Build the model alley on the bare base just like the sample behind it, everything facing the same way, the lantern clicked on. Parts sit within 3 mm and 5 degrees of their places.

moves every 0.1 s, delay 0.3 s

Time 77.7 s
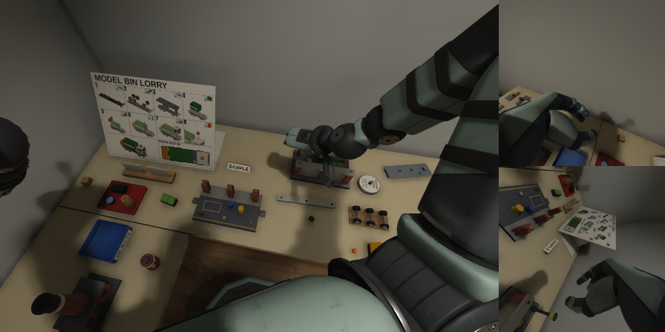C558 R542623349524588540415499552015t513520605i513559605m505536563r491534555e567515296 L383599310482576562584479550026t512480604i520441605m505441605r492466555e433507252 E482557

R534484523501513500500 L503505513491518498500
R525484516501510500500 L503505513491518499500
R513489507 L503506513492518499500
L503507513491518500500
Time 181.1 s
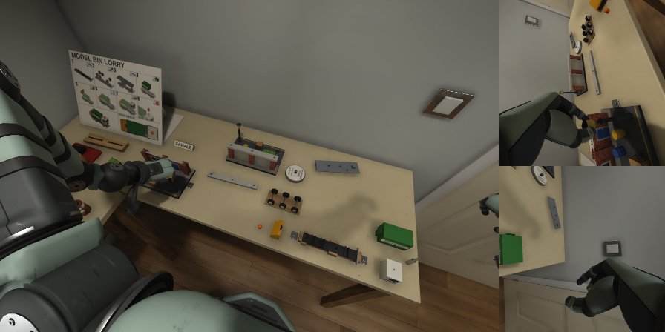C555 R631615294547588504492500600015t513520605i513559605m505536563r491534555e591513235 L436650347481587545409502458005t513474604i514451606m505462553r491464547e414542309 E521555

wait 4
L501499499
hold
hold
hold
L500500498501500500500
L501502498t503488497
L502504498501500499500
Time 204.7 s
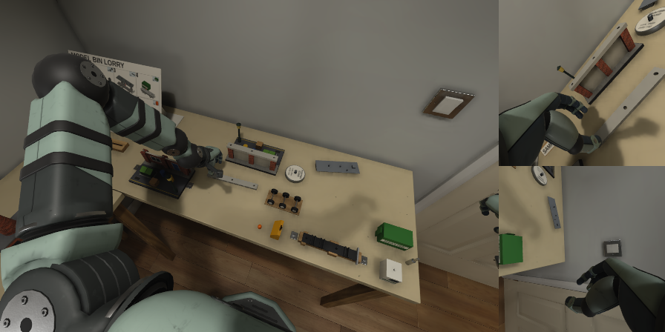C555 R631615294547588504492500600015t513520605i513559605m505536563r491534555e591513235 L474663363500600500470500405042t513488605i520433606m505433606r492466555e436553323 E521555

L513517495
L504513498
L500507499
hold
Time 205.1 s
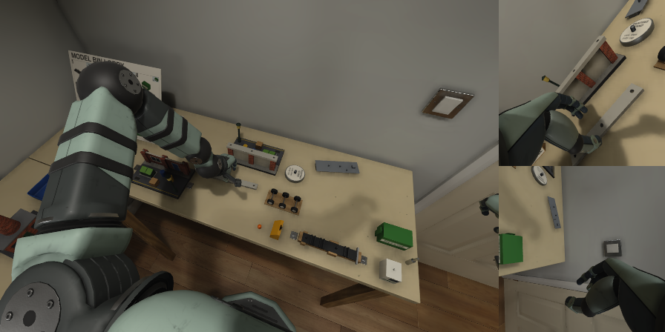C555 R630616294547588504492500600015t513520605i513559605m505536563r491534555e590513235 L484670359500600500470500405042t513488605i520433606m505433606r492466555e445558326 E521555

L499500499
hold
hold
hold
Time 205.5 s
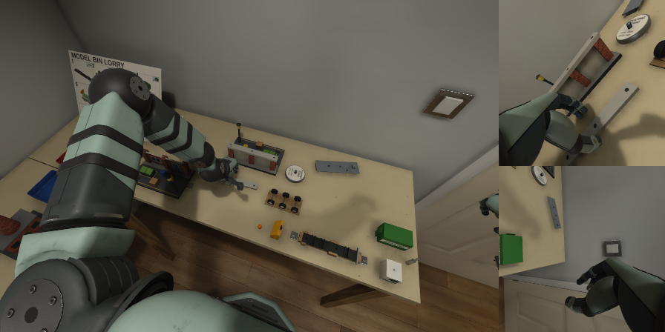C555 R631615294547588504492500600015t513520605i513559605m505536563r491534555e591513235 L485671359500600500470500405042t513488605i520433606m505433606r492466555e446560326 E521555

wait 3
L499499499
hold
hold
L499506499t500497500i500504500m500504500
L500512500t500493500i500507500m500507500
L500513499t500490500i500510500m500510500
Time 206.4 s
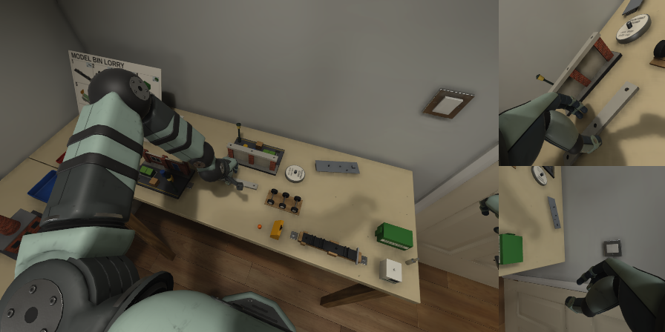C555 R631615294547588504492500600015t513520605i513559605m505536563r491534555e591513235 L485672359500600500470500405042t513488605i520433606m505433606r492466555e446560326 E521555

L500510500500500500500t499489500i500509500m500508500
Lt499496500i500507500m500506500
Lt500496500i500505500m500504500
Lt501493498i499505498m500504498
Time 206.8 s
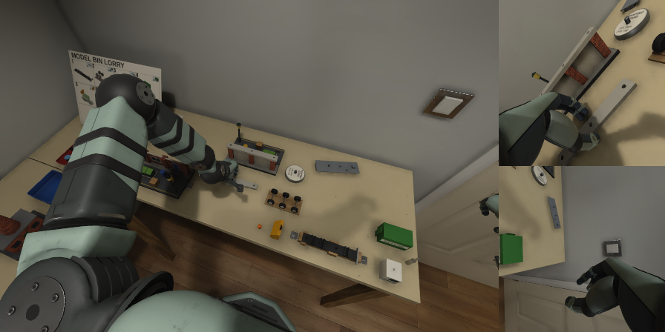C555 R631615294547588504492500600015t513520605i513559605m505536563r491534555e591513235 L485676359500600500470500405024t513479605i520442606m505443606r492466555e447564327 E521555

Lt502478492i498511496m500510495r500500498
Lt504467484i498516493m499515492
L500500499i498516494r500500497
Lt504469485i498517494m499516493
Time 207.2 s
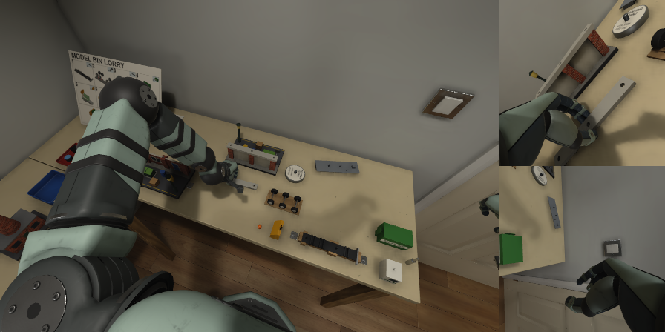C555 R631615294547588504492500600015t513520605i513559605m505536563r491534555e591513235 L485677360500600500470500405017t513476604i520446605m505446605r492466555e448564327 E521555

Lt504470486m500515493r500500498
Lt503472488i497516495m500514494r500500498
Lt502476490i497513495m499512495r500500498
Lt502481493i498510496m499509496r500500498
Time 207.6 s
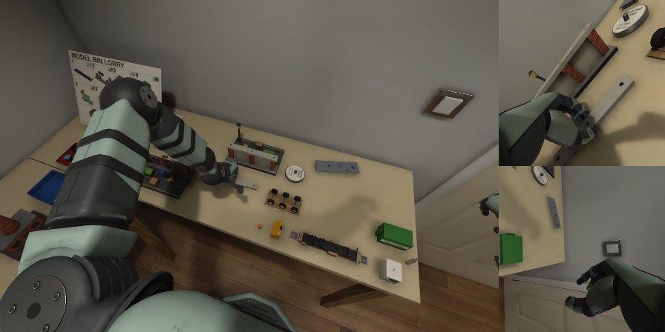C555 R631615294547588504492500600015t513520605i513559605m505536563r491534555e591513235 L485677360500600500470500405016t513475604i520446605m505446605r492466552e448565327 E521555

Lt502486496i499508498m500507498r500500498
Lt501488497i499507498m500506498r500499498
Lr500499498
L499498499i499506498
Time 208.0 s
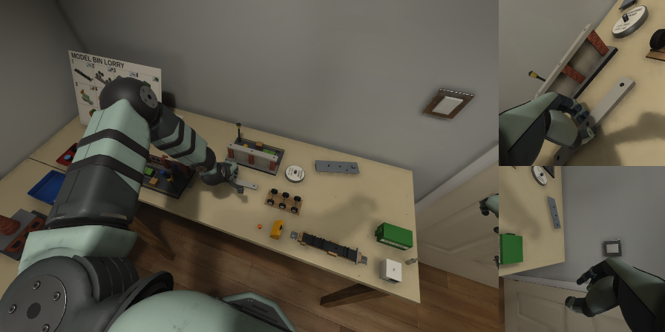C555 R631616294547588504492500600015t513520605i513559605m505536563r491534555e591513235 L485677360500600500470500405017t512475604i520446605m505446605r492466550e448565327 E521555

L499489499t501487496r500499499
L497477500t502484495i499508498m500507497
L490464502t502483494i499509497m500508497r500499499
L481458503t502480493i499510497m500509496
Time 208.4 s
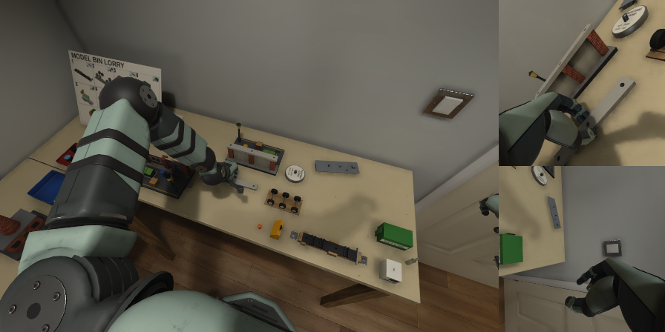C555 R631616294547588504492500600015t513520605i513559605m505536563r491534555e591513235 L485676359500600500470500405017t512476604i520446605m505446605r492465548e447563327 E521555

L469460506e465468485
L459466509500501500500t502480493i499511497m499510496e457476482
L452473510
L449478511500501500500
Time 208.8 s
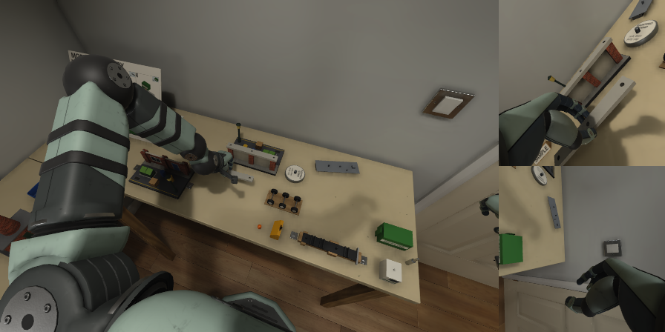C555 R630615294547588504492499600015t513520605i513559605m505536563r491534555e590513235 L475658362500600500470500405017t513476604i520446605m506446605r492464547e437550323 E521555

L447482512500501500500t502482494i498510497m500509497
L447485512501502500500t502483495i498509497m500508497
L447488512t501485495i499508497m500507497
L447492511t501486496i499507498m500506498
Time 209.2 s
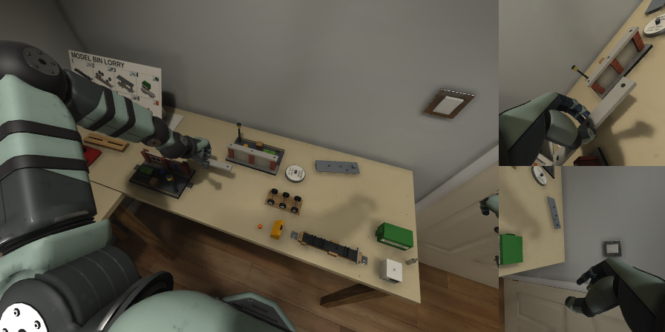C555 R631615294547588504492500600015t513520605i513559605m505536563r491534555e591513235 L455650367500600501468501405017t512476604i520447606m505446605r492464547e420544314 E521555

L447495512500501500500t501487496e475508485
L449499511500502500500
L459504509
L471509506501501501500
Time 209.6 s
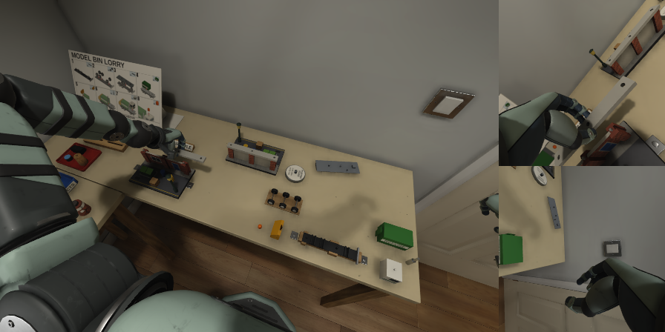C555 R631615294547588504492500600015t513520605i513559605m505536563r491534555e591513235 L433647372501600501466501406017t512476604i520446606m506446605r492464547e408545306 E521555

L485512502
L496514500t501486496m499507497
L501513499
L501511498
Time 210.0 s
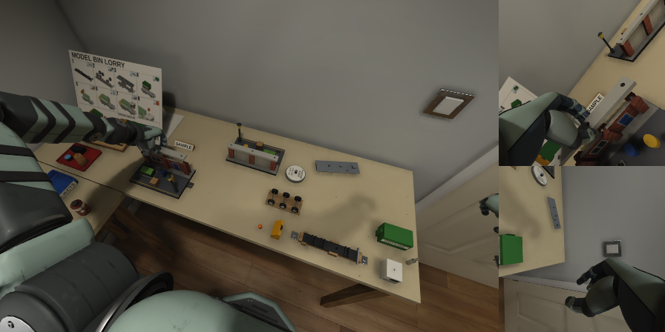C555 R631615294547588504492500600015t513520605i513559605m505536563r491534555e591513235 L422651375500600502464502407017t512476604i520446606m506446605r492464547e404550305 E521555

L500507498t502485495i499508497
hold
L501500499t502484495m500507497
Lt502482494i499509497m500509496
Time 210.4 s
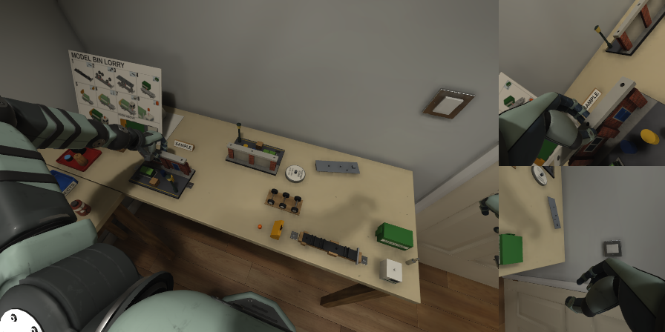C555 R631615294547588504492500600015t513520605i513559605m505536563r491534555e591513235 L422656375500600502465501406017t512476604i520446606m505446605r492464547e404554306 E521555

Lt502479492i498511496m500510495
Lt502478492
hold
Lt503476491i498512496m499511495
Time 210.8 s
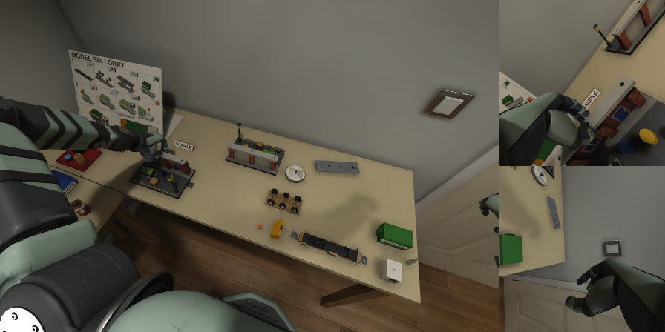C555 R631615294547588504492500600015t513520605i513559605m505536563r491534555e591513235 L422656375500600502465502406017t513476604i520447605m506446605r492464547e404554307 E521555

Li499512496
Lt503477491m499510496
Lt502478492i499511496
Lt502479493i498510497
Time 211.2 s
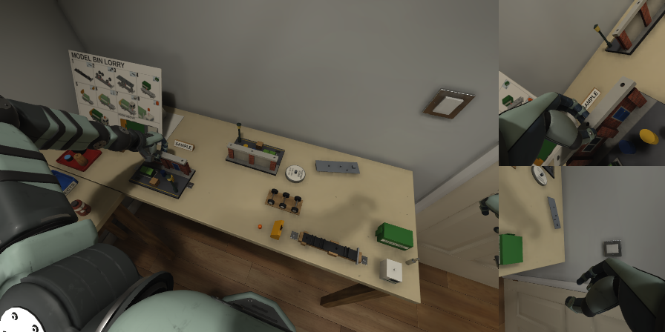C555 R631615294547588504492500600015t513520605i513559605m505536563r491534555e591513235 L422656375500600502465502406016t512476604i520447605m506447605r492464547e404554307 E521555

Lt502481493m499509496
L501499499t502482494i498509497m499508497
Lt502483494
Lt502484495i499509497
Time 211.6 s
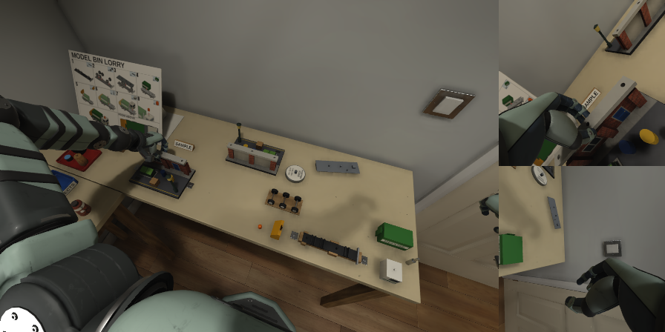C555 R631615294547588504492500600015t513520605i513559605m505536563r491534555e591513235 L422656375500600502465502406017t512476604i520447605m505446605r492464547e404554307 E521555

hold
L501498498t502482494
L501499498500500499500
L501500499499500499500
L501502500t502480493i499510497m500509496
L501501500
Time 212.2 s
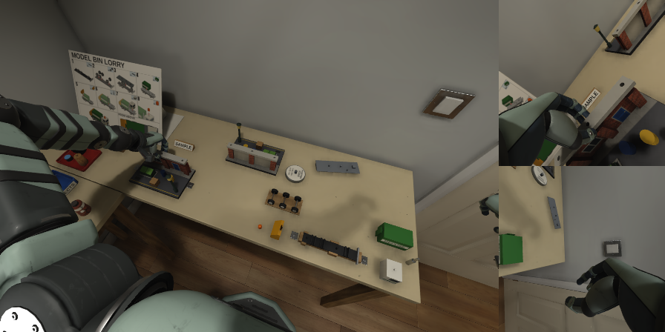C555 R631615294547588504492500600015t513520605i513559605m505536563r491534555e591513235 L423656375500600502465502406017t512476604i520447605m505446605r492464547e404554307 E521555

L501502499
L500503498
L500504498
L500504499
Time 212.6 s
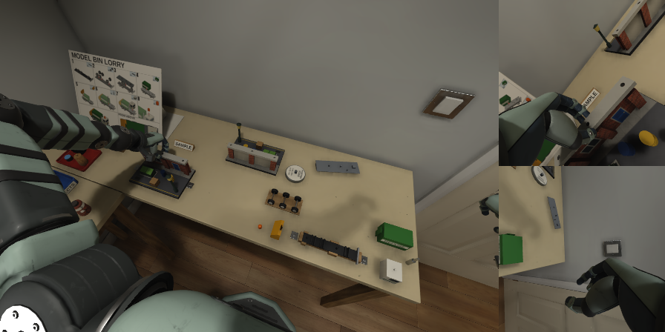C555 R631615294547588504492500600015t513520605i513559605m505536563r491534555e591513235 L423657375501600501465501406017t512476604i520447605m506446605r492464547e405555307 E521555

L500503499t502481494
L500499499
L500498498
hold
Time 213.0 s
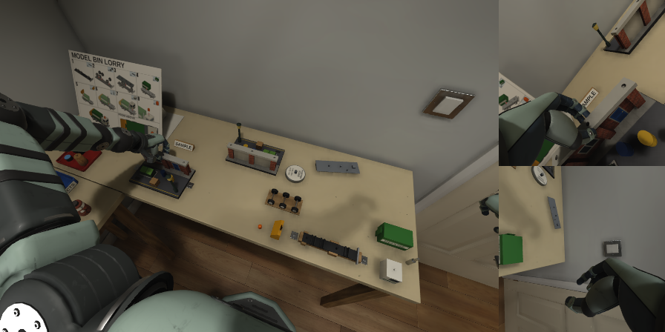C555 R631615294547588504492500600015t513520605i513559605m505536563r491534555e591513235 L423659375501600501465501406017t512476604i520447605m506447605r492464547e405556308 E521555

hold
hold
hold
L500499499
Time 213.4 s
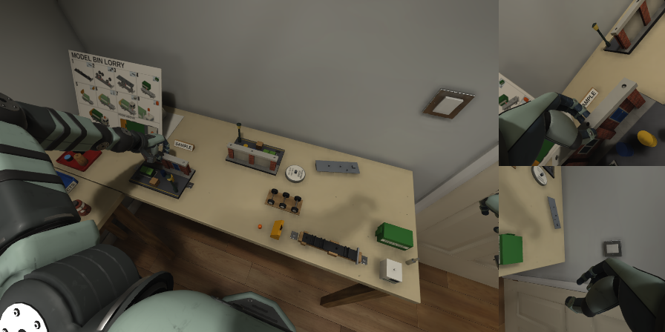C555 R631615294547588504492500600015t513520605i513559605m505536563r491534555e591513235 L423658375501600501465501406017t512476604i520447605m506447605r492464547e405556308 E521555

Lt502481494i498509497m499507497
L500499499499499499500
L499498499498498498500t502482494
L499499499498498497500
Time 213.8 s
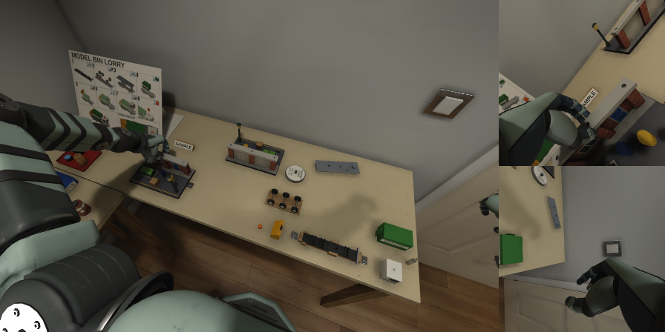C555 R631615294547588504492500600015t513520605i513559605m505536563r491534555e591513235 L423658375501600501465501406017t512476604i520447605m505447605r492464547e405556308 E521555

hold
L500501499t503481493m500508497
L501502499
L501502499
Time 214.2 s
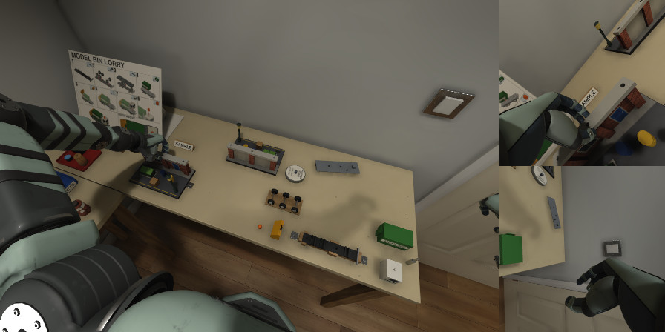C555 R631615294547588504492500600015t513520605i513559605m505536563r491534555e591513235 L422659375504600498467500406017t512476604i520447605m505446605r492464547e404556308 E521555

Lt502480493i499511497m500509497
Lt502479492i499511496
Lt502478492m499510496
Lt502479492
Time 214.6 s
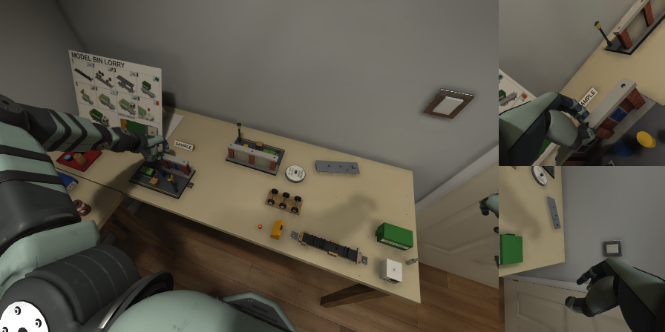C555 R631615294547588504492500600015t513520605i513559605m505536563r491534555e591513235 L422659375504600499467500406017t513476604i520447605m505446605r492464547e405557308 E521555

Lt501489497i499505498m500505498
L499499498t501500500i500500501m501500500
Lt500501500i500499500m501499500
L500499499i500499500m500499500
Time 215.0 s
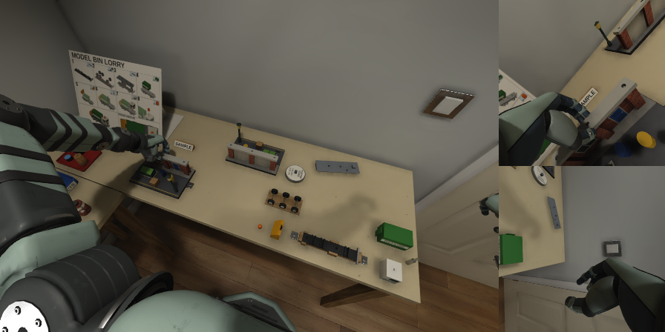C555 R631615294547588504492500600015t513520605i513559605m505536563r491534555e591513235 L422659375504600499467500406017t513476604i521447605m505446605r492464547e405557308 E521555

Lm500499500
Lt500501500i500499500m500499500
Lt500504500i500495500m500495500
Lt500506500i500494500m500495500r500501504
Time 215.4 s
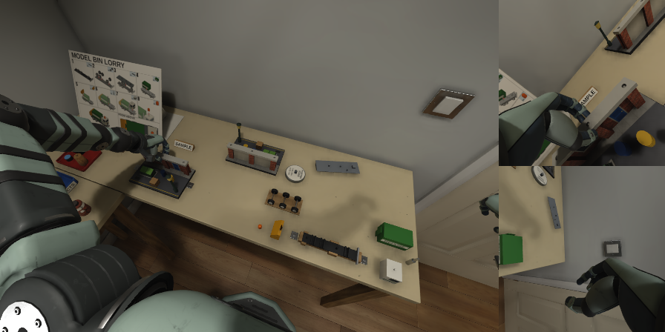C555 R631615294547588504492500600015t513520605i513559605m505536563r491534555e591513235 L422659375504600498467500406021t513478604i521445605m506444605r492464547e405557308 E521555

Lt500504500r500503505
Li499498500r500502506
L500492498t500502500i499498500m500497500r500501505
L500482497t500505500i500495500m500494500r500500504
L502470492500499500500t500508500i500491500m500491500
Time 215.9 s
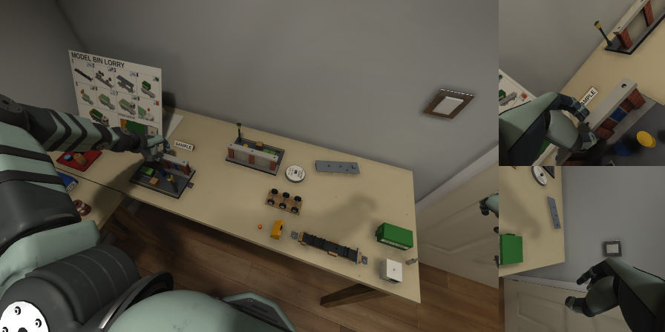C555 R631615294547588504492500600015t513520605i513559605m505536563r491534555e591513235 L422659375504600498467500406031t513483604i521439605m506440605r492466551e405557308 E521555

L504461482t500510500i500489500m500490500
L507460471t500511500i500489500m500489500
L509465462t500510500i500491500m500490500e500461475
L511472457i500494500e513458481
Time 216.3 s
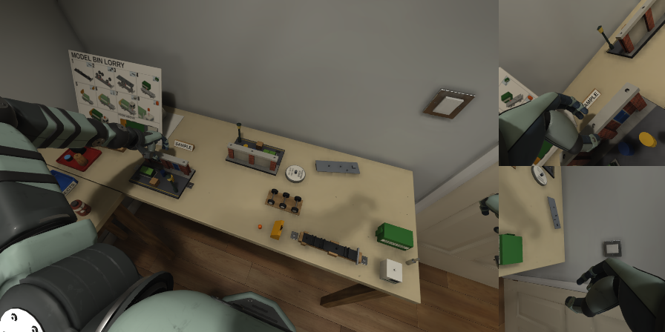C555 R631615294547588504492500600015t513520605i513559605m505536563r491534555e591513235 L423649372504600498467500405046t512490604i520431605m506431605r492466555e403548303 E521555

L512478454e524457488
L512483451e530461492
L513486450e532467495
L512489450500499500500e533474498
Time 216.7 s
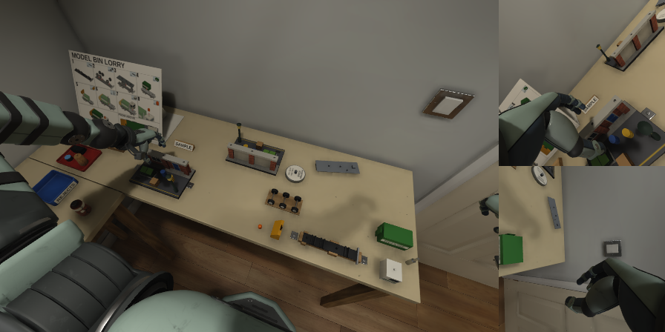C555 R631615294547588504492500600015t513520605i513559605m505536563r491534555e591513235 L427637356503600499467500406065t512499604i520422606m506421605r492466555e407531295 E521555

L512491452e532480502
L510492459e527486504
L507492470e521491503
L504494482e515494502
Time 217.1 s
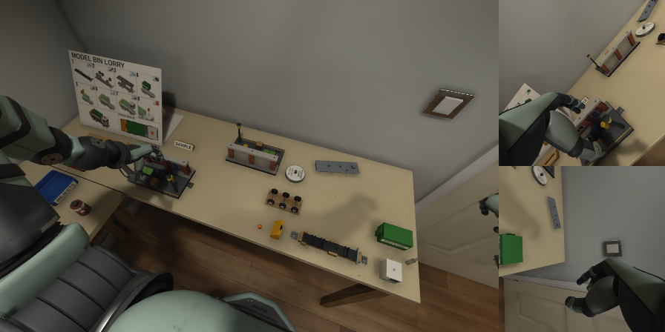C555 R631615294547588504492500600015t513520605i513559605m505536563r491534555e591513235 L432633338503600499468500405066t512500604i520421606m506421605r492466555e420519293 E521555

L502497492e507498501
Le502500501
hold
hold
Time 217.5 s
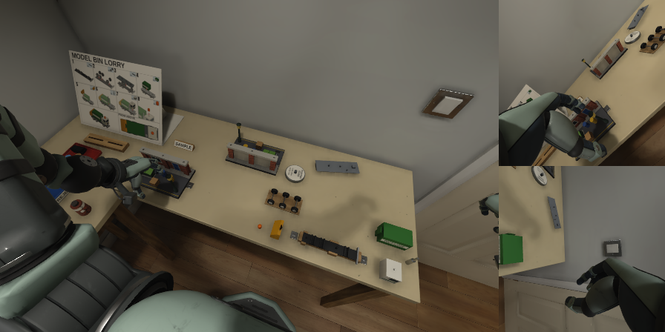C555 R631616294547588504492500600015t513520605i513559605m505536563r491534555e591513235 L434630327503600498467499405066t512500604i520421606m506421605r492466555e426516294 E521555

L499499499
hold
hold
hold
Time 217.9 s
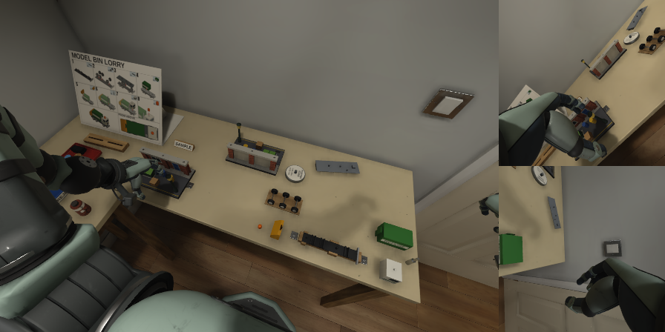C555 R631615294547588504492500600015t513520605i513559605m505536563r491534555e591513235 L435630327503600498467499406066t512500604i520421606m506421605r492466555e426516293 E521555

hold
hold
hold
hold
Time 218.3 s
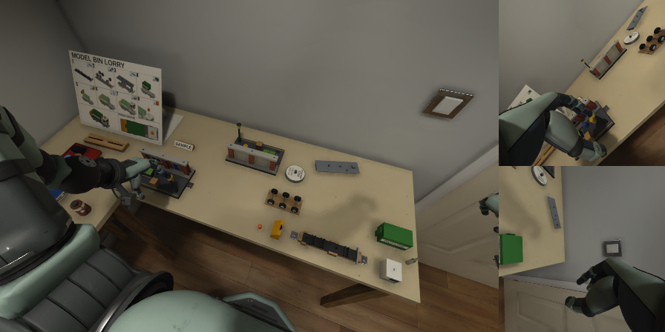C555 R631615294547588504492500600015t513520605i513559605m505536563r491534555e591513235 L434630327503600498467499406066t512500604i520421606m506421605r492466555e426516293 E521555

hold
hold
hold
hold
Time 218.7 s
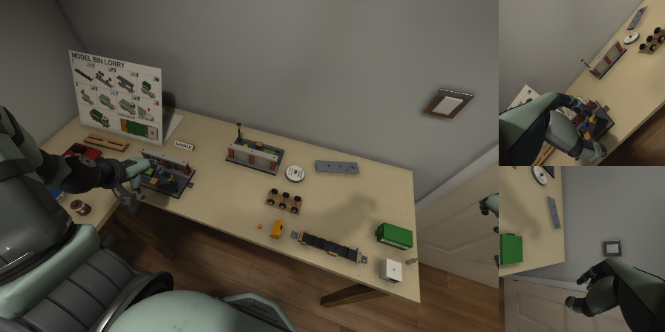C555 R631615294547588504492500600015t513520605i513559605m505536563r491534555e591513235 L434630327503600498467499406066t512500604i520421606m506421605r492466555e426516293 E521555

done
